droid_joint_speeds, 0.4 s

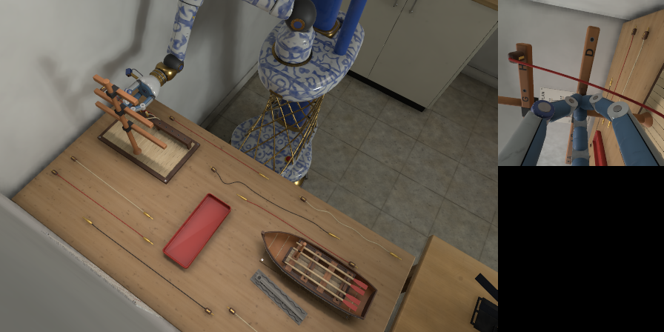R joints 69 68 33 99 120 56 19, 635 -320 171, 100 0 0, 1 35 -94, 0, tips 0 -4 146, 3 4 145, -7 3 146. Torso joints 589. Base. Camera 1043 387 1152, -42 -22 -88, -55 83 6

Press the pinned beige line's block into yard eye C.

[0.11, -0.02, 0.03, 0.13, -0.04, 0.04, -0.06, 0.91, 0.000, -0.104, 0.063, 0.115, 0.067, 0.097, -0.108, 0.062, 0.097, 0.002, 0.002, 0.000, 0.004]
